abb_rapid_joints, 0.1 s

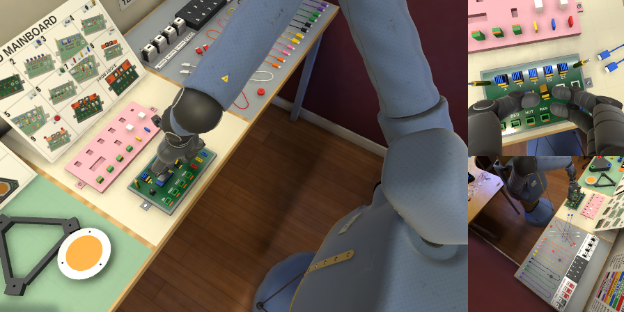R joints 138 12 -117 123 -63 19 -62, 621 23 786, 26 -10 -96, -22 -97 4, 18, tips 0 -22 159, 15 19 160, -15 18 159. Torso joints 319. Base. Camera 233 352 1618, 27 -44 -85, -83 -56 3
MoveAbsJ [137.9,12.2,-116.6,123.0,-63.0,18.8,-62.1], vmax, fine, tool0;
g_MoveTo 17.7;
Set_thumb [0.0,-21.8,158.6];
Set_index [15.2,18.7,159.9];
Set_middle [-15.2,18.2,159.5];
Set_torso [319.5];
Set_base [0.0,0.0,0.0];

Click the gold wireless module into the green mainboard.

MoveAbsJ [138.2,12.1,-116.7,122.9,-62.9,19.1,-62.2], vmax, fine, tool0;
g_MoveTo 16.8;
Set_thumb [0.0,-21.1,158.5];
Set_index [15.2,18.5,159.9];
Set_middle [-15.2,19.0,159.1];
